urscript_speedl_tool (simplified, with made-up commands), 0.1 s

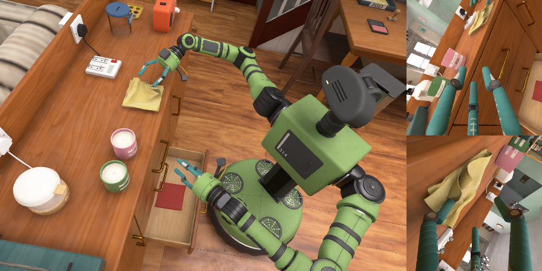R -118 742 716, -59 37 -72, 55 -47 -69, 81. L 29 756 365, -69 21 70, 71 41 57, 34. Camera 1383, 11 83 54, 99 -13 0

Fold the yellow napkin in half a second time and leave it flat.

right: speedl(in_tool([0.005, 0.018, -0.029, -0.16, -0.28, 0.02]), a=5)
right: rq_move(52)
left: speedl(in_tool([0.000, 0.000, 0.000, 0.00, 0.00, 0.00]), a=5)
left: rq_move(169)
